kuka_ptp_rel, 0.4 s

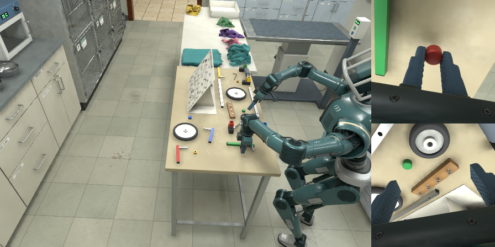R joints 94 15 -86 88 -106 88 -107, 535 -14 953, 35 0 -94, 2 100 1, 95. L joints 108 57 -118 102 -83 75 -108, 458 297 870, 0 0 -100, -50 87 0, 22. Torso joints 327. Base. Camera 244 1295 1882, 38 -65 -66, -85 -53 4

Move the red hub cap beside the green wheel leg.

L: PTP_REL {A1 -3.18, A2 -0.56, A3 -0.70, A4 -0.72, A5 -2.03, A6 -3.06, A7 0.33}
L: GRIP(0.2)
